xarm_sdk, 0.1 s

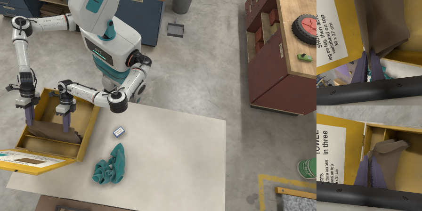R 659 -59 240, 57 30 -76, -67 -36 -64, 7. L 564 118 240, 57 30 -77, -67 -36 -64, 8. Base. Camera 586 634 1330, -39 -17 -90, -60 79 11
right.set_servo_cartesian([659.1, -58.9, 239.7, -139.9, -0.1, -61.9])
right.set_gripper_position(47)
left.set_servo_cartesian([564.4, 118.5, 239.8, -140.1, -0.2, -61.8])
left.set_gripper_position(55)
base.move(0.0, 0.0, 0.0)

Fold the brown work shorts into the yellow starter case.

right.set_servo_cartesian([656.0, -59.6, 227.7, -139.8, -0.2, -61.9])
right.set_gripper_position(35)
left.set_servo_cartesian([562.3, 117.6, 228.8, -139.9, -0.2, -61.8])
left.set_gripper_position(35)
